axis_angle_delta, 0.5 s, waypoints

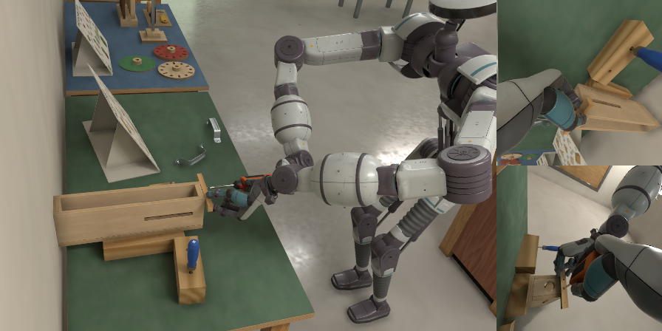R 777 161 967, 100 3 -7, 1 87 49, 36, tips 21 30 153, 30 85 155, 6 87 154. L 909 222 972, 88 -47 -8, 10 2 99, 5, tips 23 -40 153, 24 -76 155, 9 -56 79. Base. Camera 1193 1219 1888, -29 -75 -60, -96 26 13

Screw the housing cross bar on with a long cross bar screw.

right position: 1.4 -0.2 0.0; rotation: 0.64 0.30 -0.71 0.6; gripper: 2.1; thumb: 0.5 3.7 -1.3; index: -0.1 -2.7 -0.9; middle: 0.0 -1.3 -0.4
left position: 0.3 0.0 -0.1; rotation: -0.76 0.65 -0.01 0.5; gripper: 0.0; thumb: 0.4 -2.0 -0.7; index: 0.3 2.1 -0.7; middle: 0.0 0.0 0.0
base: 0.0 0.0 0.0
